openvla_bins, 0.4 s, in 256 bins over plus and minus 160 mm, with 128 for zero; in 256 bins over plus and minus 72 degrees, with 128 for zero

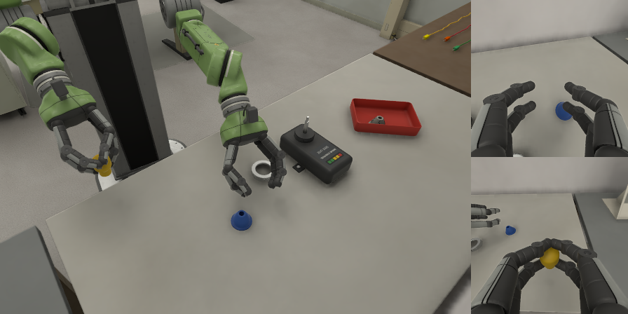R -247 9 564, 52 85 0, -77 47 -44, 0, tips 20 -2 144, 18 7 146, -18 14 146, -18 -14 146. L 47 55 607, 28 95 -13, -94 25 -23, 46, tips 19 31 147, 18 -31 147, -18 -30 147, -18 31 147. Base. Camera 1354, -1 -69 -72

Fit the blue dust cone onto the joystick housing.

128 128 128 128 128 128 0 128 128 128 128 128 128 128 128 128 128 128 128 105 152 127 127 131 131 93 128 128 128 128 128 128 128 128 128 128 128 128 128 128 128
